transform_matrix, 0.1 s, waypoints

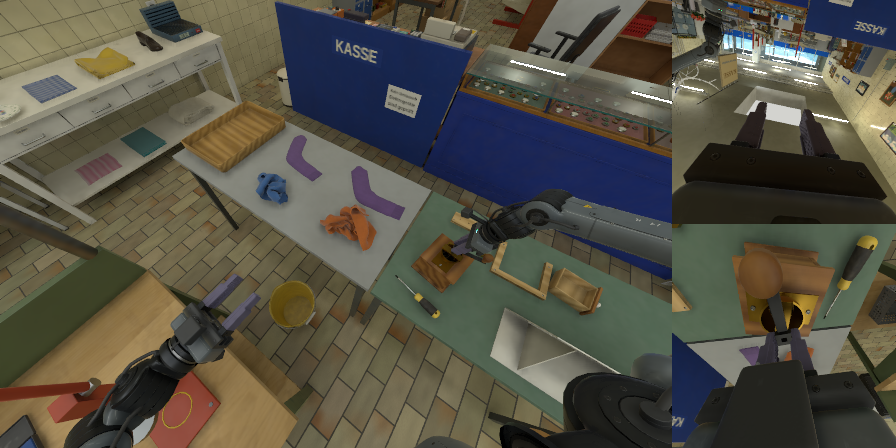R 349 -543 193, 21 15 -97, -57 83 0, 22. L 410 86 431, 42 -90 9, 91 42 0, 48. Base. Camera 222 -29 877, 48 -22 -85, -42 -91 0
right matrix: -0.797 -0.565 0.213 0.349 -0.546 0.825 0.145 -0.543 -0.258 -0.001 -0.966 0.193; gripper: 0.022
left matrix: 0.035 0.908 0.418 0.410 -0.082 0.419 -0.904 0.086 -0.996 -0.002 0.089 0.431; gripper: 0.048
base: 0.000 0.000 0.000

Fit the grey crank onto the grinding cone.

right matrix: -0.805 -0.556 0.208 0.349 -0.536 0.831 0.146 -0.544 -0.254 0.006 -0.967 0.183; gripper: 0.000
left matrix: 0.029 0.907 0.420 0.409 -0.080 0.421 -0.904 0.086 -0.996 -0.007 0.085 0.431
